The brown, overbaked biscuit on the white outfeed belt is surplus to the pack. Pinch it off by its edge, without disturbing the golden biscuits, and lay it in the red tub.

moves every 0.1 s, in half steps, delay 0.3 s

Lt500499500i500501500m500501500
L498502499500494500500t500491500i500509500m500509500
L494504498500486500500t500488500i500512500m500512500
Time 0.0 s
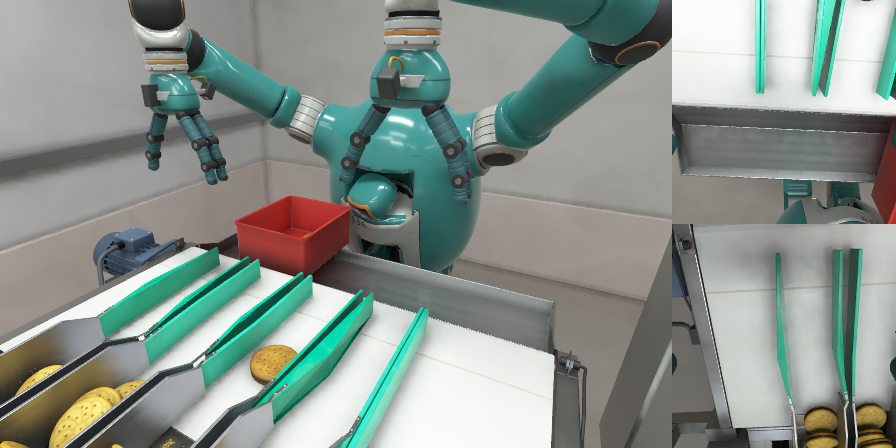C523 R436540411500600500588500453126t500425646i512574647m488574647e416495482 L520532368499600500412500547126t500575645i512426647m488426647e590489389

L486506496500476500500t500489500i500511500m500511500
L478510493500468500500t500492500i500511500m500511500
L469514489500462500500t500494500i500511500m500511500
L460520488500462500500t500494500i500511500m500511500
L452524485500462500500t500494500i500504500m500504500
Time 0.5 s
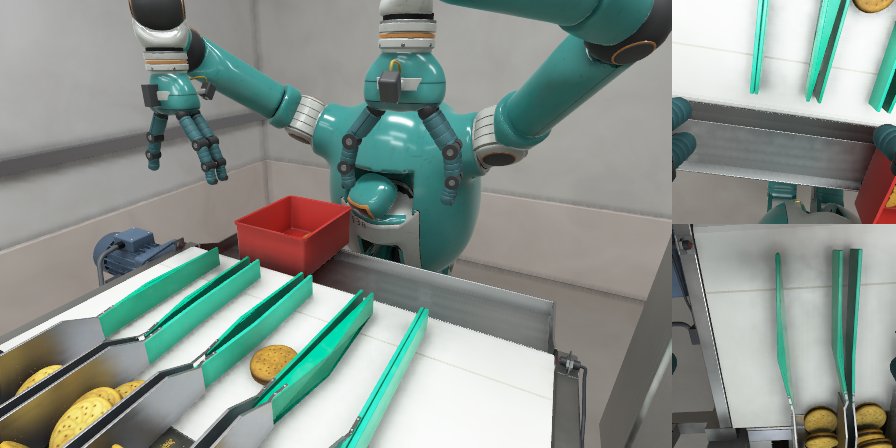C523 R437540411500600500588500453126t500425646i512574647m488574647e416495482 L518533368499600500406499535106t500562646i512439647m488439647e589489389

L447528482500462500500t500493500i500503500m500503500
L443530482500464500500t500501500i500503500m500503500
L444532483500464500500t500488500i500514499m500514499
L447534482498462499500t500497500i500501500m500501500e442510505
L447536482497462501500t500489499i500505500m500505500
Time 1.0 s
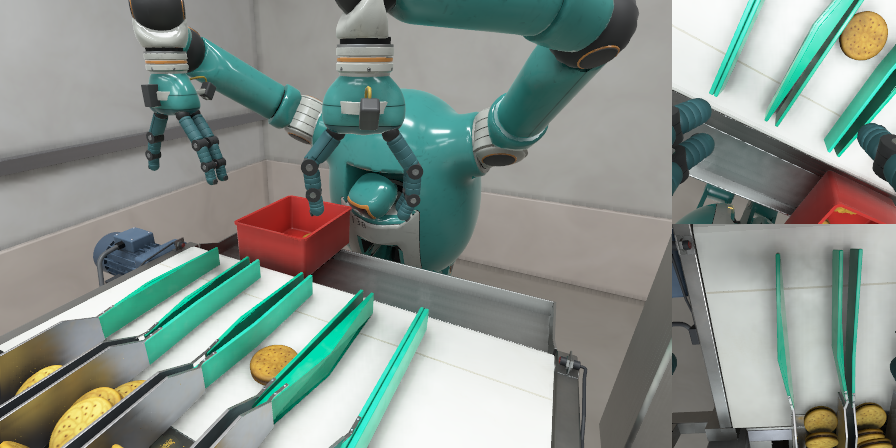C523 R436540411500600500588500453126t500425646i512574647m488574647e416495482 L504540363500600500400500497086t500553646i512450647m488450647e574491388

L448538485499464502500t500502499i500494500m500494500
L450542484500464500500
L455546485500462500500
L458550487500462500500
L464554489499464502500t500501500
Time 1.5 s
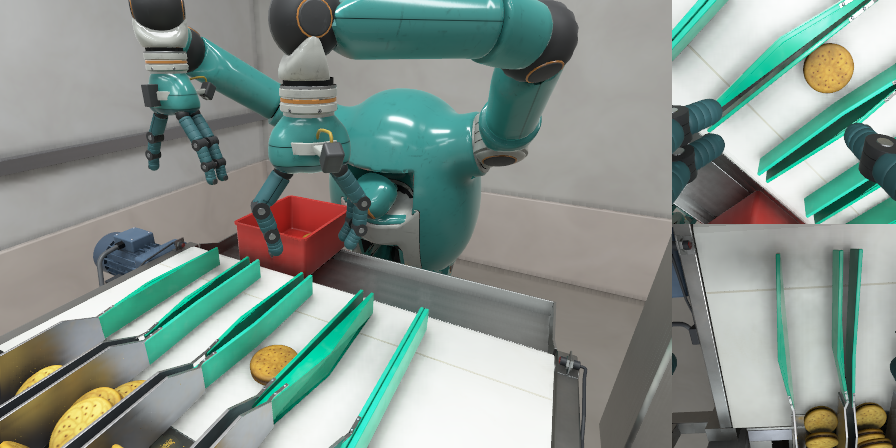C523 R436540411500600500588500453126t500425646i512574647m488574647e416495482 L491549359500600500406500466075t500547646i512454647m488454647e561494388

L471558490499464502500
L477558492500462500500
L484554495500464500500
L491546496500464500500
L496538499500464500500
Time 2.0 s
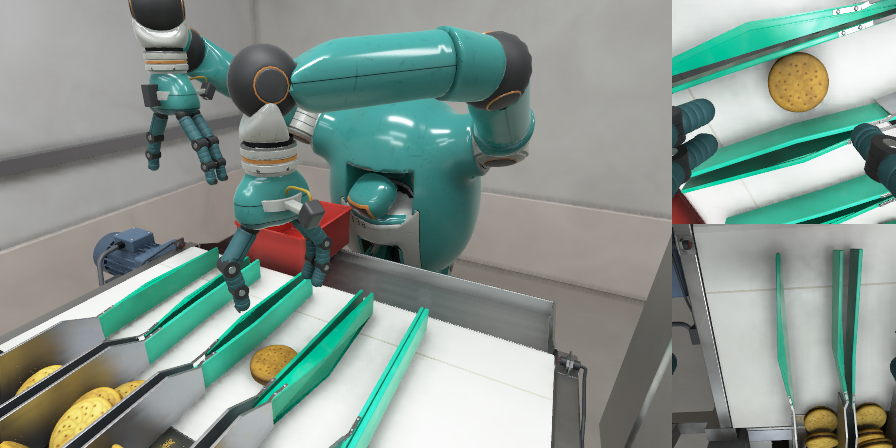C523 R436540411500600500588500453126t500425646i512574647m488574647e416495482 L481563356500600500424500435081t500550645i512451647m488451647e549503388

L497526501498466499500
L500516500498472499500
L500508500500482500500
hold
hold
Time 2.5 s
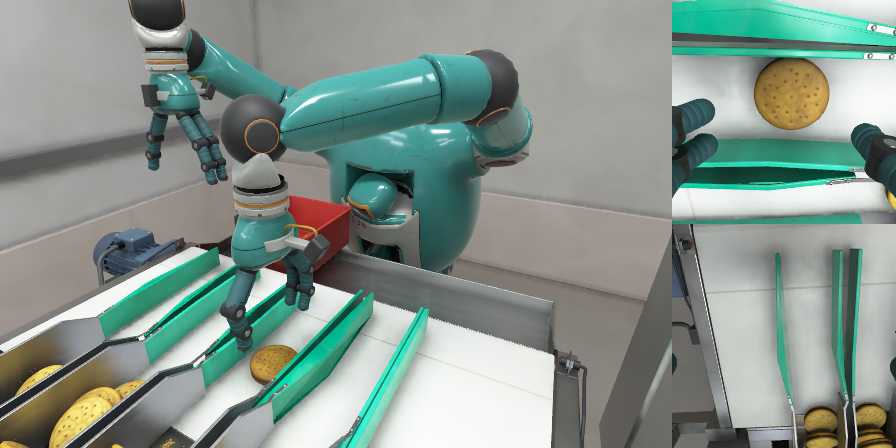C523 R436540411500600500588500453126t500425646i512574647m488574647e416495482 L479574355500600500449500414081t500550645i512451647m488451647e546508388

L501502498
L501508496
L500520493
L498538492e497516498
L500550493499502502500e497518493
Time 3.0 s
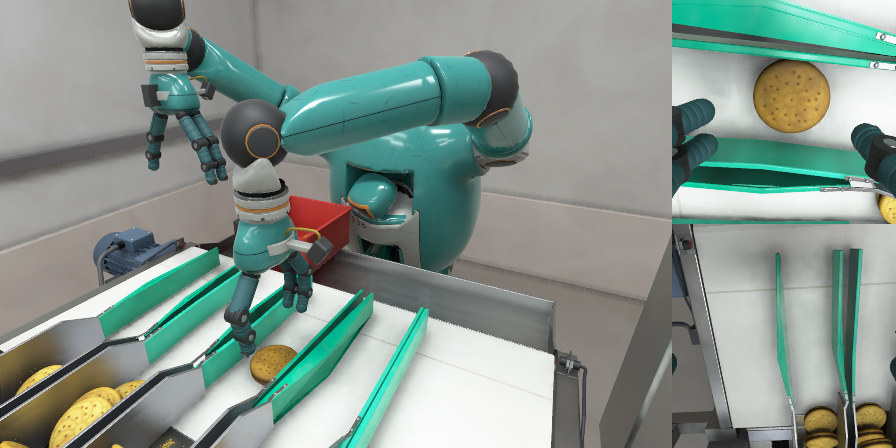C523 R436540411500600500588500453126t500425646i512574647m488574647e416495482 L479575355500600500454500411081t500550645i512451647m488451647e546508387

L501548496e500518493
L501536498t500495500i500504500m500504500e498512496
L500526500t500488500i500512500m500512500e497510498
L499516502i500512500m500512500
L500510500t500492500i500511500m500511500
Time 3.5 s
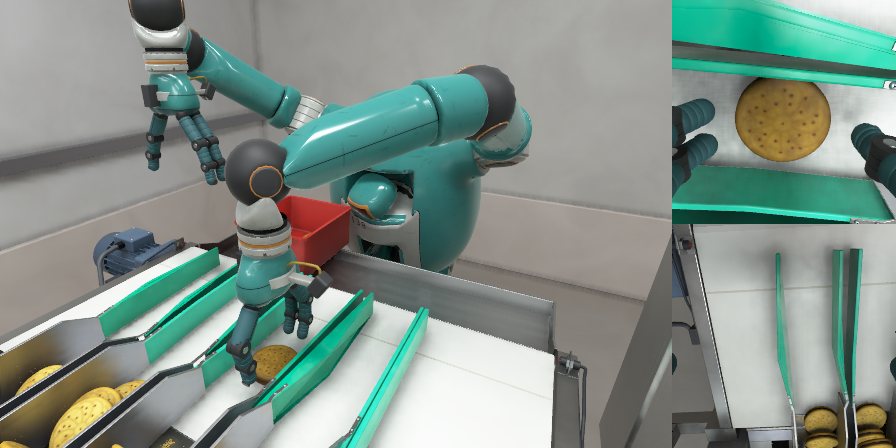C523 R436540411500600500588500453126t500425646i512574647m488574647e416495482 L479586353500600500453500412079t500549645i512452647m488452647e545513386

Li500505500m500505500
Lt500498500i500501500m500501500
Lt500494499i500502499m500502499
L500502500t500490499i500505499m500505499
Li500506499m500506499
L500498500t500491499i500508499m500508499
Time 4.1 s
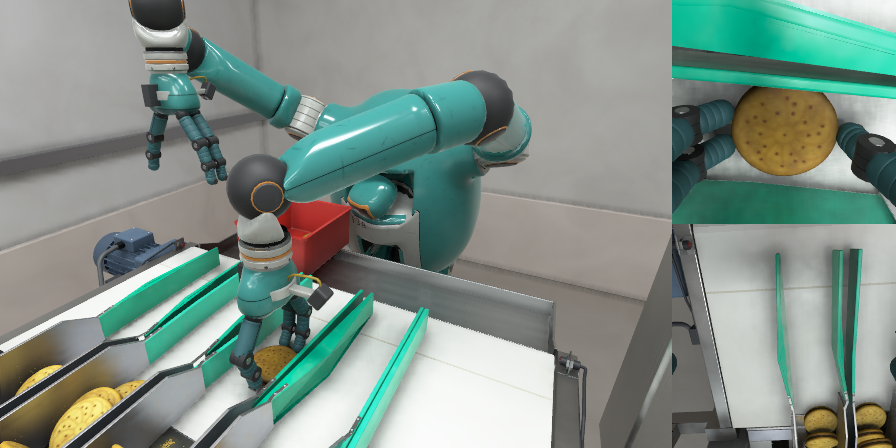C523 R436540411500600500588500453126t500425646i512574647m488574647e416495482 L479588353499600500453499412060t500540645i512462647m488462647e545514386

L501490503
L501476506t500491499
L507454514
L514436526
L516428549
L513432568501498498500
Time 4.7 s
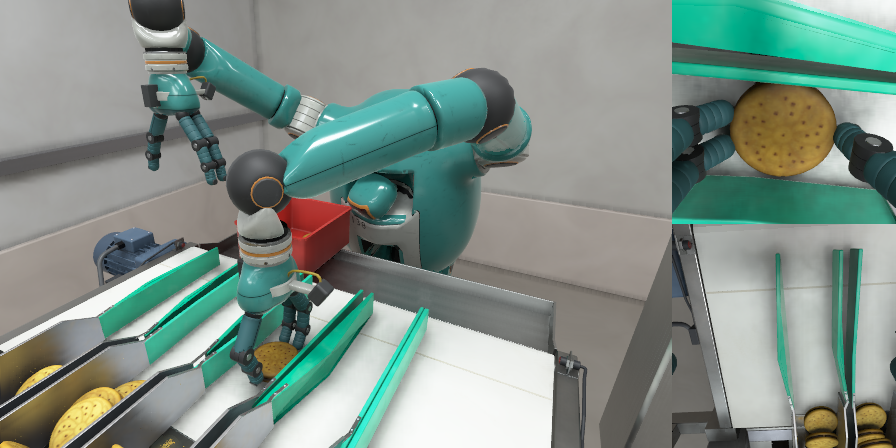C523 R436540411500600500588500453126t500425646i512574647m488574647e416495482 L479586354500600500453500412058t500538645i512463646m488463646e545512386

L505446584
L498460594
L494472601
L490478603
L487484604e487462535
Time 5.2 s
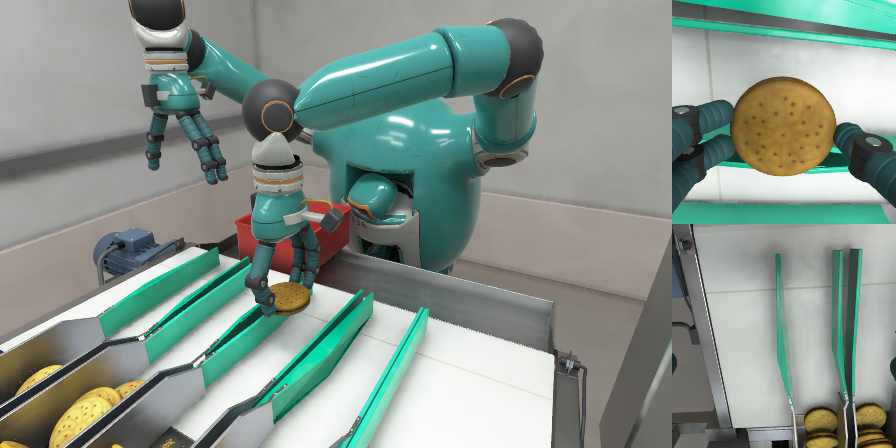C523 R436540411500600500588500453126t500425646i512574647m488574647e416495482 L482569368500600500454500411058t500538645i512463646m488463646e553498389

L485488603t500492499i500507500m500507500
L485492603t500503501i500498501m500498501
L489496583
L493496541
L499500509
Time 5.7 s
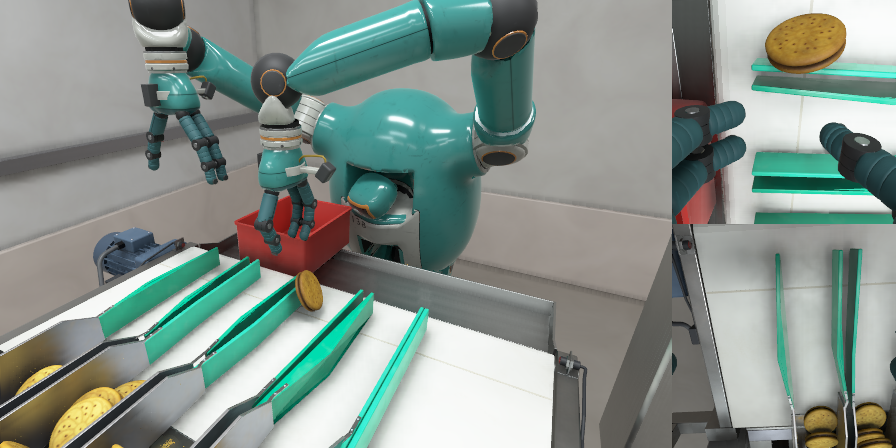C523 R436540411500600500588500453126t500425646i512574647m488574647e416494482 L479563396500600499454499411042t500529644i512470646m488470646e551487398

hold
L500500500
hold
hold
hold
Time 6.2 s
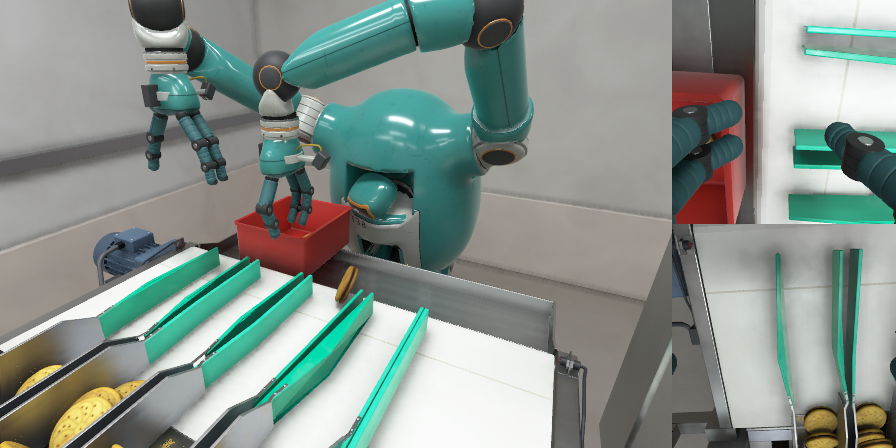C523 R436540411500600500588500453126t500425646i512574647m488574647e416495482 L478563407500600500454500411049t500534646i512467646m488467646e549484401

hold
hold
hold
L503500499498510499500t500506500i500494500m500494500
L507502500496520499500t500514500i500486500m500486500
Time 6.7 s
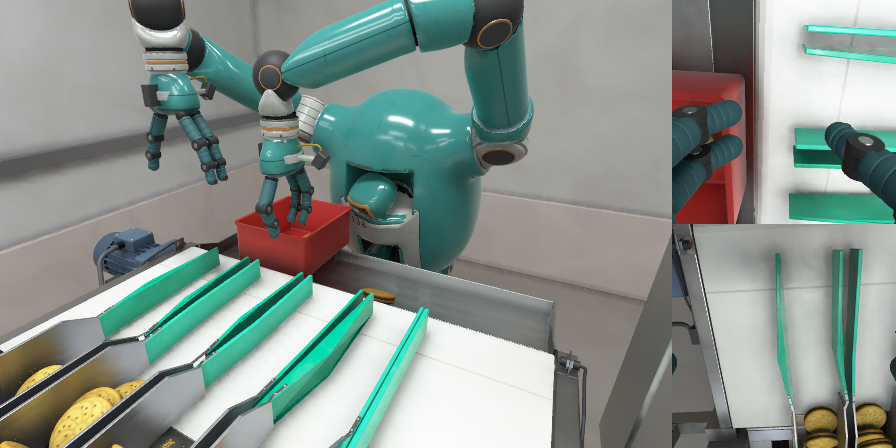C523 R436540411500600500588500453126t500425646i512574647m488574647e416495482 L477563407500600500453500411049t500534646i512467646m488467646e549484401

L513504502496528499500t500515500i500485500m500485500
L521504504496534499500
L528506504495536497500
L536508504495538497500
L543512507497538498500t500501500
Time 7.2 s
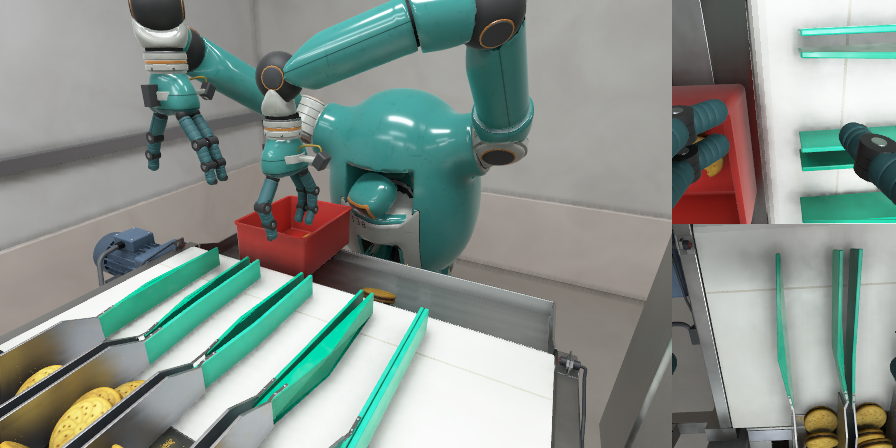C523 R436540411500600500588500453126t500425646i512574647m488574647e416495482 L479563407500600498442498418071t500545646i512456647m488456647e550484401

L549514506496538499500
L553514506494536498500
L553514506495536497500
L555516507495538497500e539494492
L555518507497538498500e540494493
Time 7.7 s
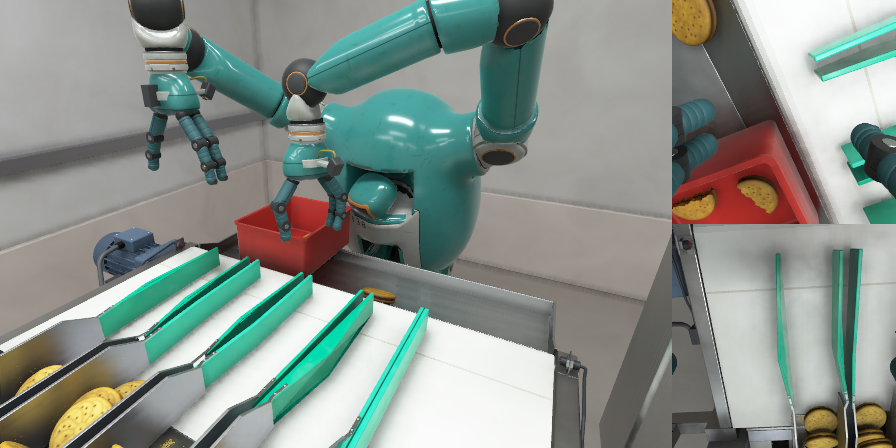C523 R436540411500600500588500453126t500425646i512574647m488574647e416495482 L489566409500600493418496443081t500550646i512452647m488451647e558484397

L552520508496536499500e540498490
L552522508494536498500
L551526507495536497500
L549528506495536497500
L546532506497538498500
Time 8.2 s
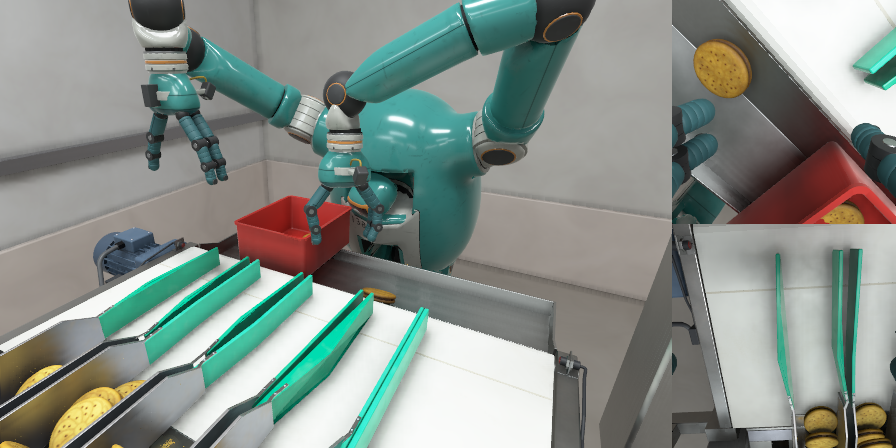C523 R436540411500600500588500453126t500425646i512574647m488574647e416495482 L504571410498599488403495475081t500550646i512452647m488451647e569482395

L540534505497538498500
L531534504495536497500
L522532503494536498500e503510492
L513528502494538498500e499508494
L506524502497536498500e497510493
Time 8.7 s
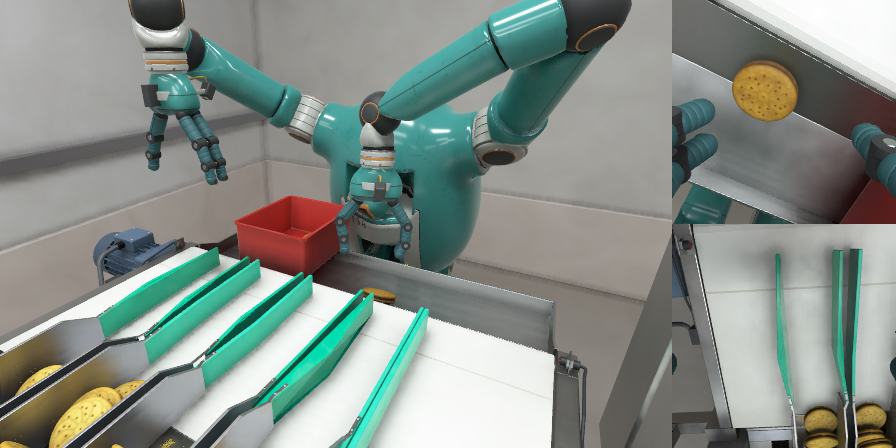C523 R437540411500600500588500453126t500425646i512574647m488574647e416495482 L517580412495599484401497513081t500550646i512452647m488451647e577486390

L502518501497530498500
L500510500496524499500
L500504500498514499500
hold
hold
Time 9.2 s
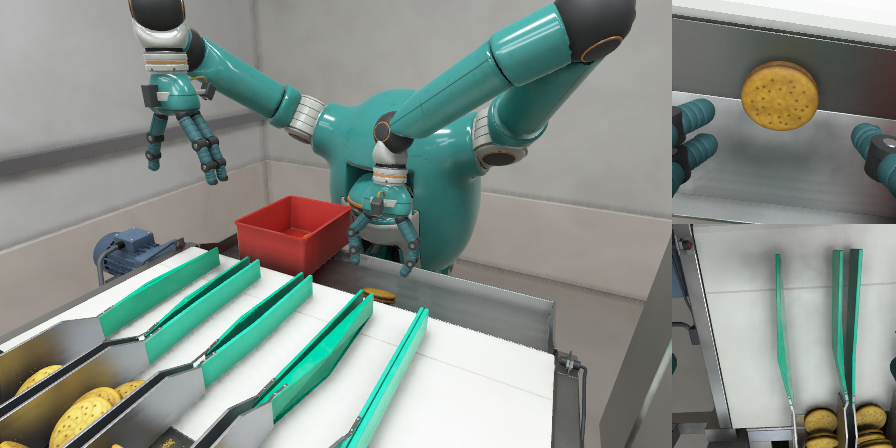C523 R436540411500600500588500453126t500425646i512574647m488574647e416495482 L519586412492598482409500541081t500550646i512452647m488451647e577488389

hold
L503510499499500502500
L504520498496500502500
L503536495492500505500
L501548496491500506500e455500507
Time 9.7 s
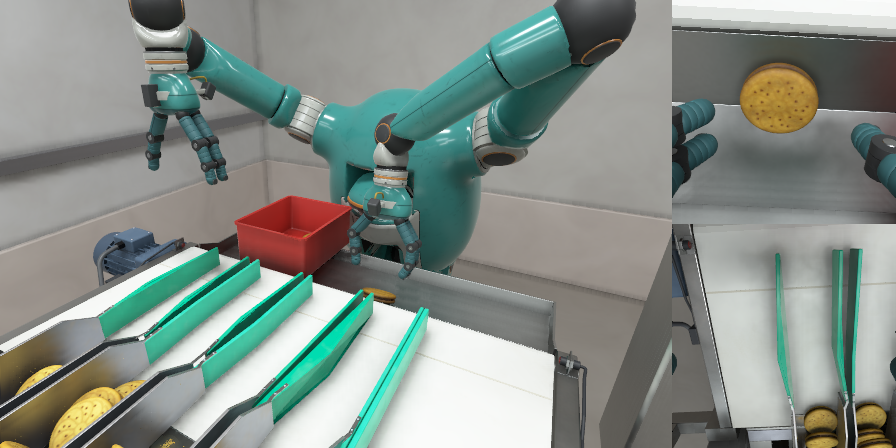C523 R436540411500600500588500453126t500425646i512574647m488574647e416495482 L519586412491598481412501547081t500550646i512452647m488451647e577489388

L495544504493502507500e419440566
L494524498491500506500e395390632
L498514492492498505500e386398664
L505510489493498503500t500492500i500508500m500508500e404440643
L508512491496498499500t500488500i500512500m500512500e437480585
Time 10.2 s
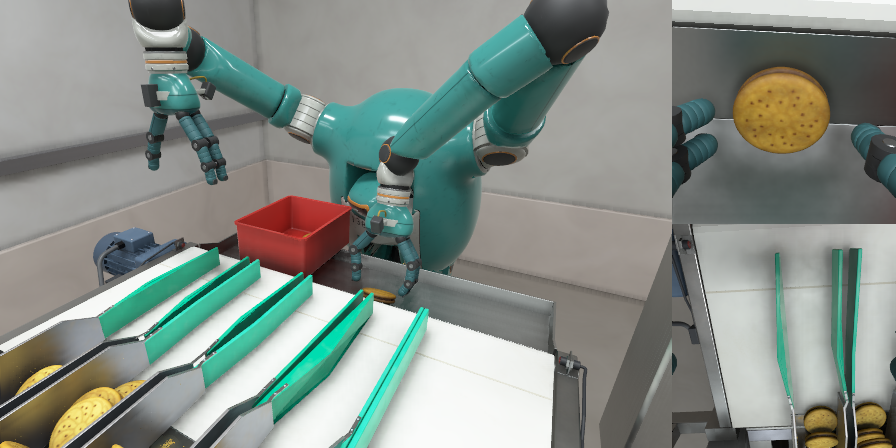C523 R437540410500600500588500453126t500425646i512574647m488574647e416495482 L519597412486596475412499548081t500550646i512452647m488451647e560479401

L504512493497498498500i500512500m500512500e468502534
L499506497t500493500i500505500m500505500e486502510
L500502500t500501500i500505500m500499500e496502502
Lt500499500i500502500m500502500e501500498
Lt500495499i500504500m500505500
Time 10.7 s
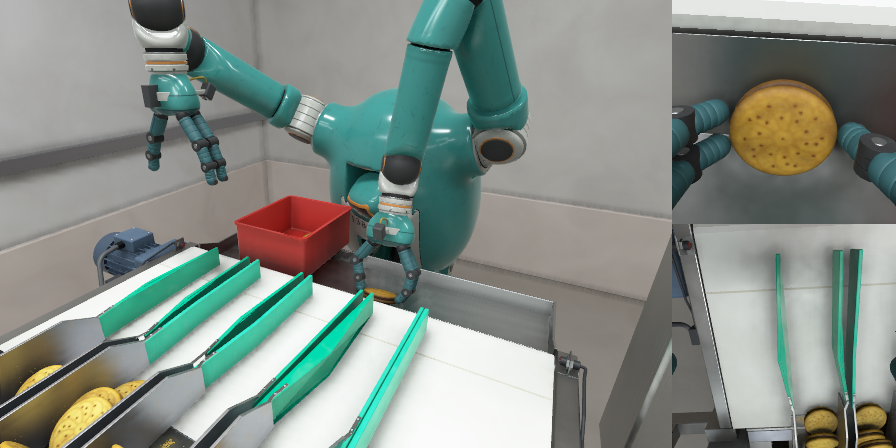C523 R436540410500600500588500453126t500425646i512574647m488574647e416495482 L520599409486594470412501547061t500540646i512462647m488461647e545472422

Lt500490498i500506499m500508499
hold
Lt500490499i500507499m500508499
hold
L494500501501500503500e496500502
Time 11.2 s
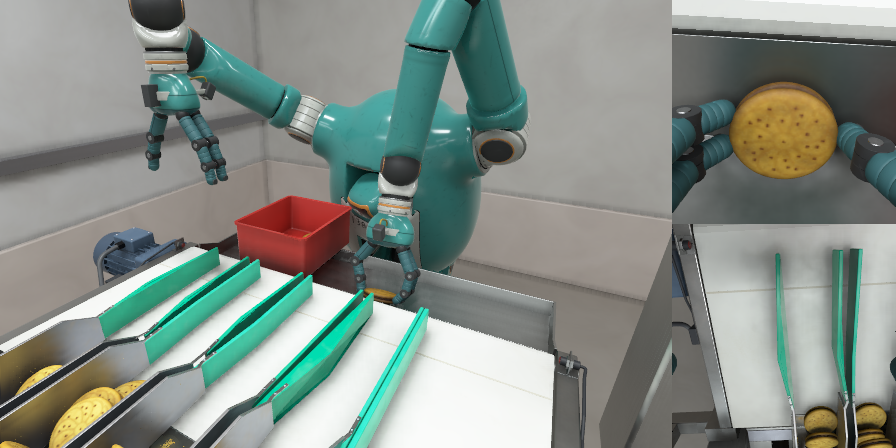C523 R436540411500600500588500453126t500425646i512574647m488574647e416495482 L520599409486594470412501547059t500539645i512464647m488462647e545472422

L493500503i500507499m500508499
hold
hold
hold
L500492500504498498500e520496484
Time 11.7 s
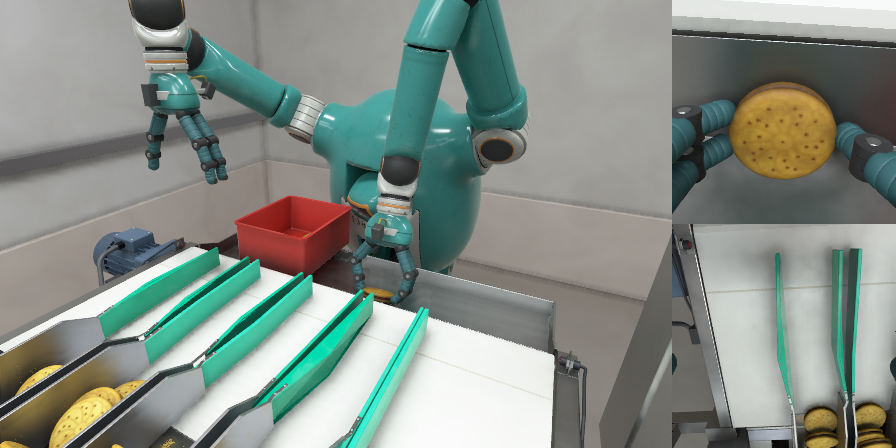C523 R436540411500600500588500453126t500425646i512574647m488574647e416494482 L519599410484594470412500547058t500539645i512464646m488462647e544472422

L500484500509494497500e541494470
L500474500513488494500e554490468
L500468500517484492500e562490467
L497456501520480491500e578498450
L497442501522474493500e597512432
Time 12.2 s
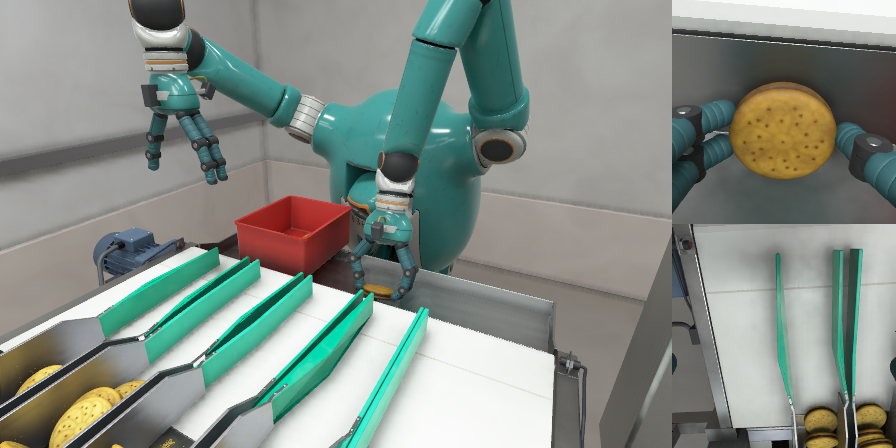C523 R436540411500600500588500453126t500425646i512574647m488574647e416494482 L519597410487596474410500544058t500539645i512464646m488462647e548471419

L496426499522470493500e603522431
L494420501520468494500e587526447
L486422510517466497500e560520467
L475424520511464498500e529514481
L464434529508464498500e500510488
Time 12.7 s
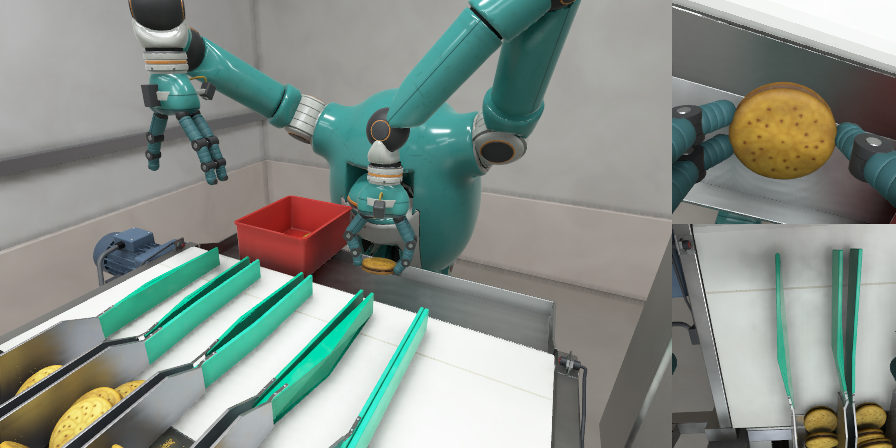C523 R437540410500600500588500453126t500425646i512574647m488574647e416495482 L518579410498600492402499519058t500539645i512464646m488462647e575473403

L455450540506464499500e474506495
L447466549503462499500e453506498
L442476553502462501500e441508502
L438484555502464501500e433510507
L438492555500464500500e428514508
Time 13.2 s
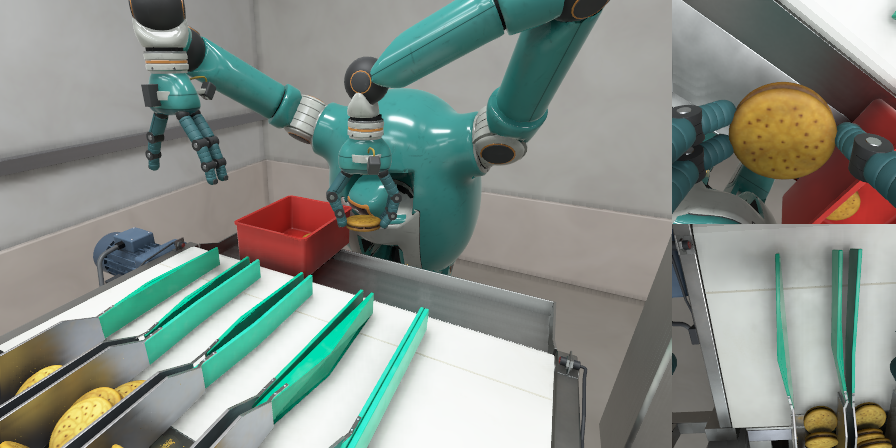C523 R437540411500600500588500453126t500425646i512574647m488574647e416495482 L508563419500600499401500485058t500539645i512464646m488462647e574476400

R500500500 L440496556500462500500e426518511
L438498558500462500500e426520514
L438500558499462502500e425526516
L437500557499464502500e430518526
L440502556500464500500e434510538
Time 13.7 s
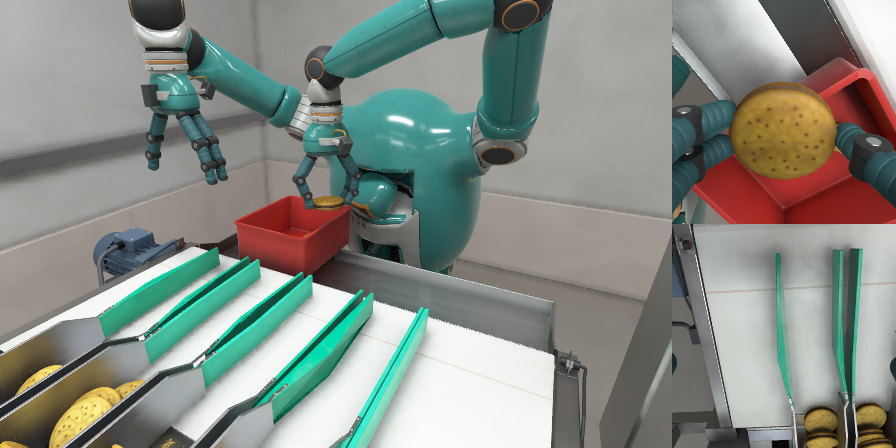C523 R436540411500600500588500453126t500425646i512574647m488574647e416494482 L493561433500600499411500455058t500539645i512464646m488462647e559479402

L441502554502462501500e437514538
L446502550502462501500e444514538
L454504541499462502500e457506541
L465502532499466502500e469502537
L477500521500472500500e478508519
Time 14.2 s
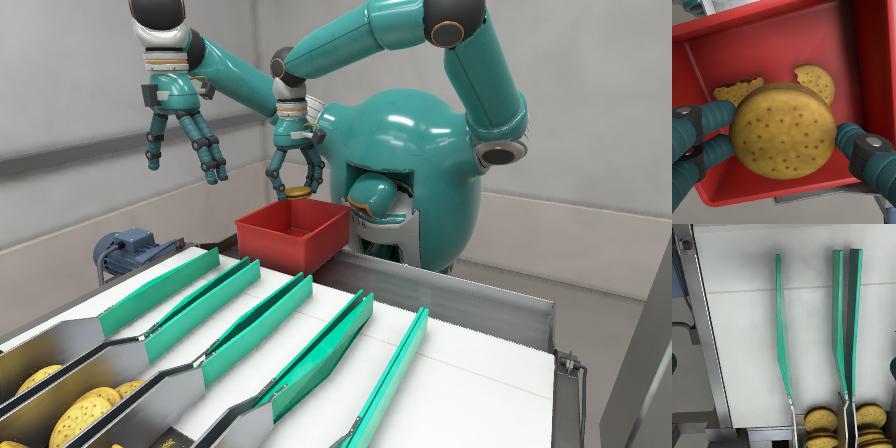C523 R436540411500600500588500453126t500425646i512574647m488574647e416494482 L475561449501600500434500425058t500539645i512464646m488462647e537484412

L488500511500480500500e486514500
L495500504502490501500
hold
hold
hold
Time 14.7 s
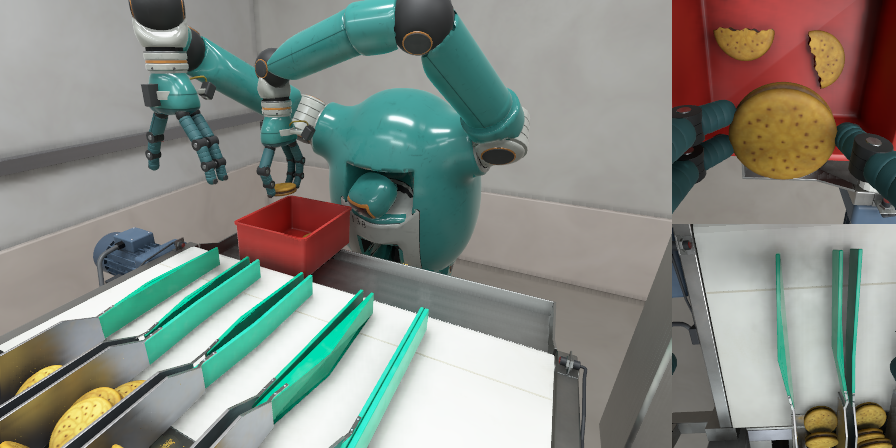C523 R436540411500600500588500453126t500425646i512574647m488574647e416494482 L469561454501600499452500412058t500539645i512464646m488462647e531486416

L500500500
hold
L503500499
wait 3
L500510507
L498522513
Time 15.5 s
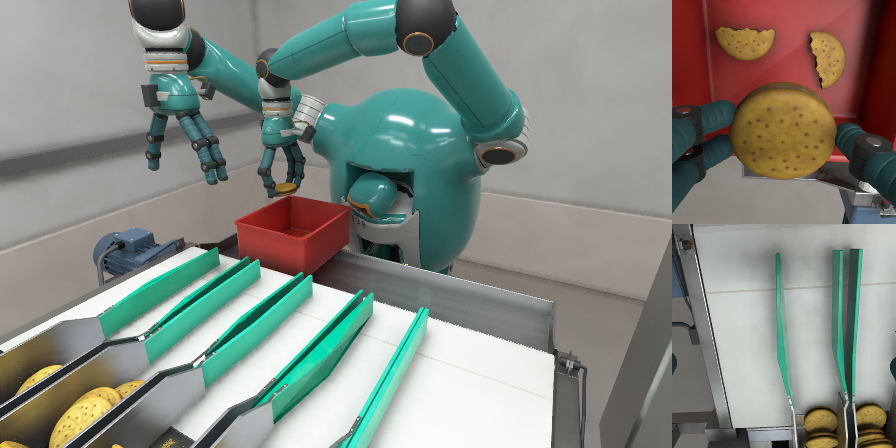C523 R436540411500600500588500453126t500425646i512574647m488574647e416494482 L470562454500600500453500412058t500539645i512464646m488462647e531486416

L499544516
L499564516
L500578512
L499582504
L502580501
L500570500
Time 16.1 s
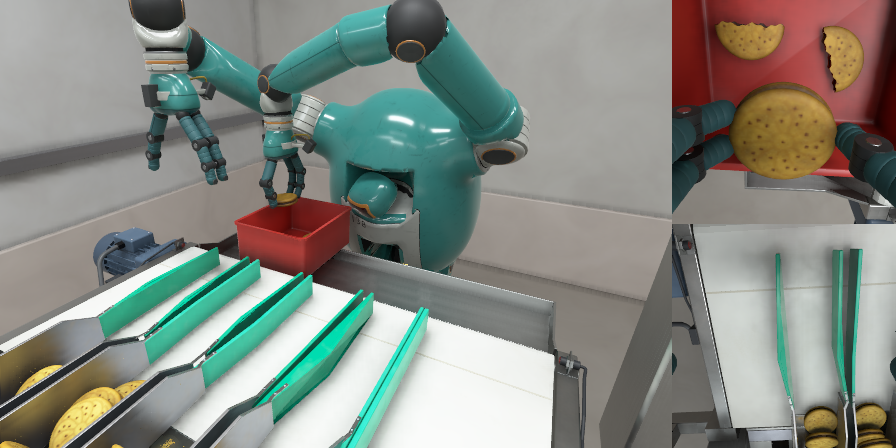C523 R436540411500600500588500453126t500425646i512574647m488574647e416494482 L470573458501600500453500412058t500539645i512464646m488462647e526491417

L500552500
L500534500
L501522498
L500514500
L500508500
